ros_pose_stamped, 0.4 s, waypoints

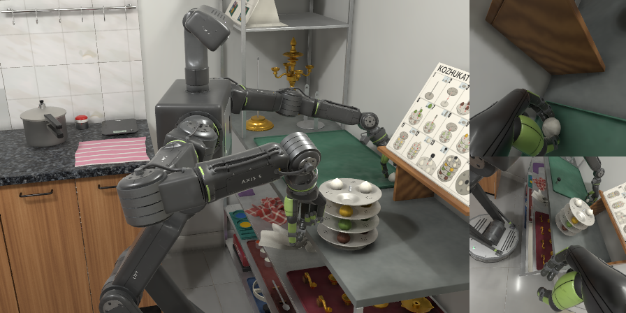R 279 -379 223, -7 -22 -97, 26 94 -23, 18, tips 15 31 124, 23 63 126, 6 63 125, -10 40 66, -21 39 60. L 658 405 25, 7 8 -99, -91 41 -3, 29, tips 15 -24 125, 24 -66 125, 7 -68 125, -10 -40 66, -21 -39 59. Base. Camera 238 -1361 800, -8 92 -37, 100 8 -1
right_pose: {position: {x: 0.2786, y: -0.3789, z: 0.2229}, orientation: {x: -0.133, y: -0.984, z: 0.114, w: 0.019}}
right_gripper: {position: 0.0177}
right_thumb: {thumb_x: 0.0150, thumb_y: 0.0306, thumb_z: 0.1244}
right_index: {index_x: 0.0233, index_y: 0.0634, index_z: 0.1257}
right_middle: {middle_x: 0.0061, middle_y: 0.0631, middle_z: 0.1253}
right_ring: {ring_x: -0.0101, ring_y: 0.0404, ring_z: 0.0660}
right_little: {little_x: -0.0211, little_y: 0.0390, little_z: 0.0597}
left_pose: {position: {x: 0.6583, y: 0.4048, z: 0.0248}, orientation: {x: -0.542, y: 0.839, z: 0.016, w: 0.051}}
left_gripper: {position: 0.0286}
left_thumb: {thumb_x: 0.0149, thumb_y: -0.0237, thumb_z: 0.1245}
left_index: {index_x: 0.0241, index_y: -0.0662, index_z: 0.1254}
left_middle: {middle_x: 0.0065, middle_y: -0.0684, middle_z: 0.1252}
left_ring: {ring_x: -0.0096, ring_y: -0.0404, ring_z: 0.0662}
left_little: {little_x: -0.0215, little_y: -0.0393, little_z: 0.0593}
base: {forward: 0.0000, left: 0.0000, turn_left: 0.000}

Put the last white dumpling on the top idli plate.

right_pose: {position: {x: 0.2787, y: -0.3788, z: 0.2230}, orientation: {x: -0.133, y: -0.984, z: 0.113, w: 0.019}}
right_gripper: {position: 0.0175}
right_thumb: {thumb_x: 0.0149, thumb_y: 0.0315, thumb_z: 0.1244}
right_middle: {middle_x: 0.0060, middle_y: 0.0628, middle_z: 0.1251}
right_ring: {ring_x: -0.0102, ring_y: 0.0407, ring_z: 0.0659}
right_little: {little_x: -0.0208, little_y: 0.0390, little_z: 0.0596}
left_pose: {position: {x: 0.6584, y: 0.4052, z: 0.0330}, orientation: {x: -0.542, y: 0.839, z: 0.016, w: 0.051}}
left_gripper: {position: 0.0103}
left_thumb: {thumb_x: 0.0159, thumb_y: -0.0367, thumb_z: 0.1215}
left_index: {index_x: 0.0228, index_y: -0.0591, index_z: 0.1234}
left_middle: {middle_x: 0.0060, middle_y: -0.0622, middle_z: 0.1232}
left_ring: {ring_x: -0.0096, ring_y: -0.0404, ring_z: 0.0609}
left_little: {little_x: -0.0209, little_y: -0.0393, little_z: 0.0551}
base: {forward: 0.0000, left: -0.0002, turn_left: 0.000}
